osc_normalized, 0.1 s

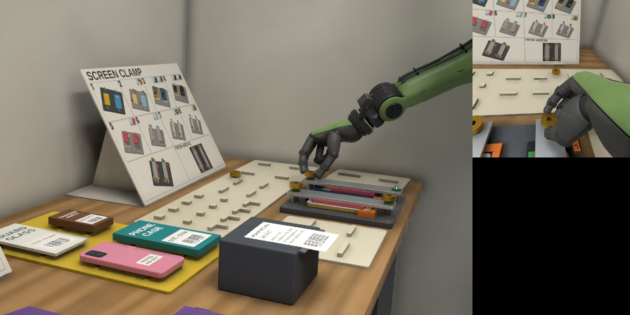R 348 -338 53, 35 34 -87, 73 -69 2, 17, tips 10 33 123, 24 65 125, 4 65 124, -10 43 56. Base. Camera 524 958 345, 0 -98 -20, -100 0 4

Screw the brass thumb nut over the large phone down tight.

[0.000, 0.000, 0.000, 0.000, 0.000, 0.000, 0.94, -0.042, -0.079, 0.050, 0.007, 0.039, 0.019, -0.004, 0.045, 0.021, 0.000, 0.000, 0.000, 0.000, 0.000, 0.000]
